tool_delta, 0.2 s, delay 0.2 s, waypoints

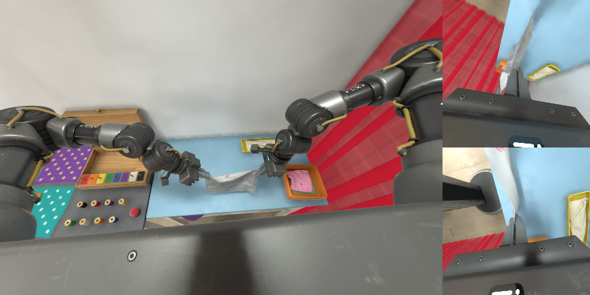R 163 553 243, -21 98 -1, -7 0 100, 2. L -59 551 227, 61 79 5, -24 13 96, 2. Base. Head -5 57. Camera 838, 0 84 54, 100 0 0

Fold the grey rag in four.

R498500500500499500498 L500500501500500500498 B500500500 E501500
